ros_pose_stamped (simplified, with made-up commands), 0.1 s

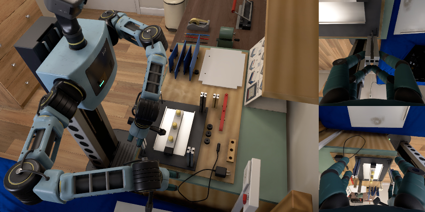R 441 -347 1007, -3 32 -95, -100 -9 0, 100, tips 18 -58 131, 19 58 131, -19 58 131, -19 -58 131. L 299 -188 963, -34 3 -94, -2 -100 -2, 19, tips 18 18 131, 19 -17 129, -19 -5 130, -19 5 130. Base. Camera 588 -615 1793, -23 56 -79, 96 27 -9
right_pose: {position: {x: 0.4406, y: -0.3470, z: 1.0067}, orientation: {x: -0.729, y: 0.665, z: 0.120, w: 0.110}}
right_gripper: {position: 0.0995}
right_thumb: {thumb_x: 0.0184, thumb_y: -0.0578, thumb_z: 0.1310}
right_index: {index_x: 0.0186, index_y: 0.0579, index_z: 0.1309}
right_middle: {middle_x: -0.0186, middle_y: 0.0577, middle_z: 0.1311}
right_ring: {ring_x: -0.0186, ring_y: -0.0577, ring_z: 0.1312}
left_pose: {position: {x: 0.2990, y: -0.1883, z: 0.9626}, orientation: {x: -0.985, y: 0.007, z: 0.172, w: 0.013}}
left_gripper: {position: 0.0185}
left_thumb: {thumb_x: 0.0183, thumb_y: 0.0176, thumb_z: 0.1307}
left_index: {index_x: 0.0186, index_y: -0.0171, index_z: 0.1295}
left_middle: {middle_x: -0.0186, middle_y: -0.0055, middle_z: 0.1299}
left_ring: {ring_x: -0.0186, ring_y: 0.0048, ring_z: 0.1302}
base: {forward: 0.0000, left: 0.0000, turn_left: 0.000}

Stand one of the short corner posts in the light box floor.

right_pose: {position: {x: 0.4416, y: -0.3477, z: 1.0062}, orientation: {x: -0.728, y: 0.665, z: 0.121, w: 0.109}}
right_gripper: {position: 0.0993}
right_thumb: {thumb_x: 0.0189, thumb_y: -0.0580, thumb_z: 0.1306}
right_index: {index_x: 0.0186, index_y: 0.0579, index_z: 0.1307}
right_middle: {middle_x: -0.0186, middle_y: 0.0579, middle_z: 0.1310}
right_ring: {ring_x: -0.0186, ring_y: -0.0579, ring_z: 0.1311}
left_pose: {position: {x: 0.3001, y: -0.1882, z: 0.9309}, orientation: {x: -0.985, y: 0.006, z: 0.172, w: 0.012}}
left_gripper: {position: 0.0033}
left_thumb: {thumb_x: 0.0184, thumb_y: 0.0025, thumb_z: 0.1251}
left_index: {index_x: 0.0186, index_y: 0.0074, index_z: 0.1175}
left_middle: {middle_x: -0.0186, middle_y: 0.0167, middle_z: 0.1166}
left_ring: {ring_x: -0.0186, ring_y: -0.0179, ring_z: 0.1163}
base: {forward: 0.0000, left: 0.0001, turn_left: 0.000}
